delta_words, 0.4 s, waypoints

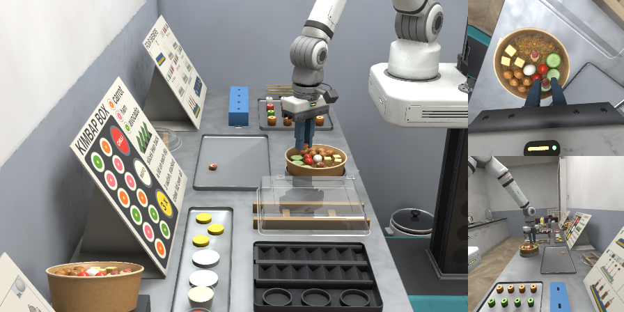R 168 571 1384, -1 100 0, -80 -1 -60, 17. Base. Camera 664, 0 40 92, 100 0 0

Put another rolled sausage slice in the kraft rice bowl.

R right 60 down 10 near 36 ccw 3 close 3 B500500500
